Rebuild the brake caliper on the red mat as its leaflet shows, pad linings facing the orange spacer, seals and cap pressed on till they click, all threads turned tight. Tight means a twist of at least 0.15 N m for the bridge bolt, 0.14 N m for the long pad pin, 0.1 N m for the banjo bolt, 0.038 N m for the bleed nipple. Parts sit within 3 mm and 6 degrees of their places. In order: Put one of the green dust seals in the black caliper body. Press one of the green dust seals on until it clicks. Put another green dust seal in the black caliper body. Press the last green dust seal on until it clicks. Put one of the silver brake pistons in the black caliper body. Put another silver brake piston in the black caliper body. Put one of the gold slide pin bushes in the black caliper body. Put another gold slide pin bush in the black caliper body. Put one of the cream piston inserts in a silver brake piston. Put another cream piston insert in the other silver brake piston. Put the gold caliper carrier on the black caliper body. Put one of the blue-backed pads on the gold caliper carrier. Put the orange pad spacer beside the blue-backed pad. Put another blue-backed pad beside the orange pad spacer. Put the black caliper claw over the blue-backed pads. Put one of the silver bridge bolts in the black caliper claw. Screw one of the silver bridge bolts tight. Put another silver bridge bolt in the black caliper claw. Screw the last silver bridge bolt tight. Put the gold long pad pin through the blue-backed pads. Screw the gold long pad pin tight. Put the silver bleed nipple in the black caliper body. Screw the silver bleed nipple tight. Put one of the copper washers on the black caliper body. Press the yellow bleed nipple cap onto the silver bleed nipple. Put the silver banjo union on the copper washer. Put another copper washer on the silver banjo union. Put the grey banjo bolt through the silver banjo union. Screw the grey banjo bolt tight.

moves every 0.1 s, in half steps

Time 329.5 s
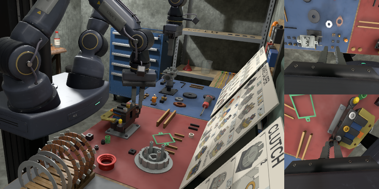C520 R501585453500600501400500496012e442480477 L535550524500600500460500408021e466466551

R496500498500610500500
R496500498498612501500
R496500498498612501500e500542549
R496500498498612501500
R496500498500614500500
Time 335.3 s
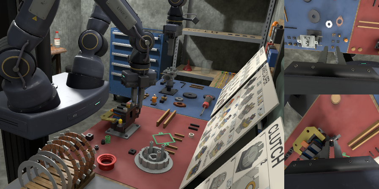C520 R501585454500600500589500546012e450471434 L535550524500600500460500408021e466466551

R498500497499614498500
R498500497500614500500e489498551
R498500497498614501500
R496500498498612501500
R496500498500612500500
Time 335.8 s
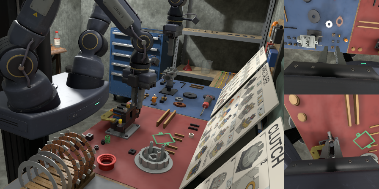C520 R501585454500600500578500437012e447470447 L535550524500600500460500408021e466466551

R496500498500614500500
R496500498498610501500e491510557
R496500498498610501500
R496500498500610500500
R496500498500612500500e491518557
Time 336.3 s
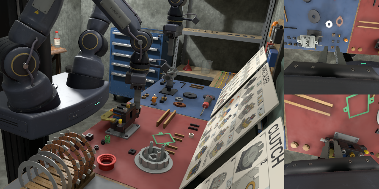C520 R501585453500600500495500400012e445473460 L535550524500600500460500408021e466466551

R496500498500614500500
R496500498498612501500
R496500498498612501500
R496500498498614501500
R496500498500610500500e496534557
